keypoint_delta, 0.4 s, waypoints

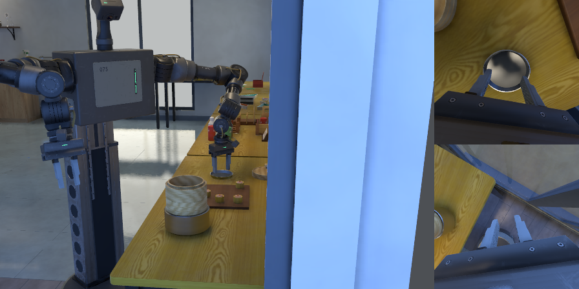R -424 414 1168, 18 95 -24, -81 0 -59, 34. L 18 605 1891, 0 100 1, -82 1 -57, 62. Camera 1382, 0 25 97, 100 0 0

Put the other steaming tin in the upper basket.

R500500500 L500522501488499490512501506
